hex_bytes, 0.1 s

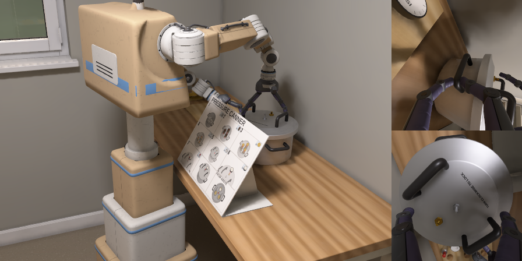R 291 623 1595, 0 100 0, -99 0 -14, 126, tips 0 -89 138, 0 90 138. L 216 709 1737, 79 50 -36, 45 -86 -21, 7, tips 0 12 145, 0 -11 146. Base. Camera 801, 1 40 91, 100 -1 0

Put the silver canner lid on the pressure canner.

8008008267FE803817000800800800800800800800800800800800800FFF800800800800800800800800800
